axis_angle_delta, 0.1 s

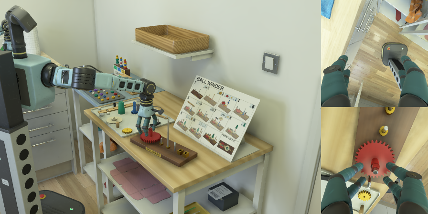R 199 -616 869, 0 0 -100, -100 2 0, 48, tips 19 -32 131, 19 33 131, -19 28 131, -19 -29 131. L 302 370 1047, 0 0 -100, 0 -100 0, 112, tips 19 66 131, 19 -66 131, -19 -66 131, -19 66 131. Base. Camera -1064 -1344 1620, 81 42 -40, 46 -89 0

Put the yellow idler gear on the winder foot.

right position: 0.0 0.0 0.0; gripper: 4.9; thumb: 0.0 -0.1 0.0; index: 0.0 0.1 0.0; middle: 0.0 0.3 0.0; ring: 0.0 -0.4 0.0
left position: 0.0 0.0 0.0
